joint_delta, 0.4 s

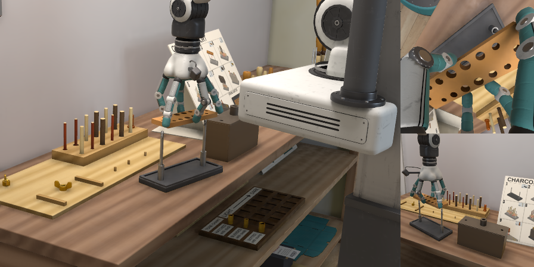R joints -2 22 128 0 30 3, 463 12 161, 0 0 -100, 100 -2 0, 57, tips 0 -37 147, 94 -30 143, 21 30 146, -21 30 147, -94 -31 143. Torso joints 745. Base. Camera -531 1188 580, 60 -75 -29, -77 -64 6

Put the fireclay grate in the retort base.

R490513499477487524485t500506498i498500501m500495499r501494498l502500501
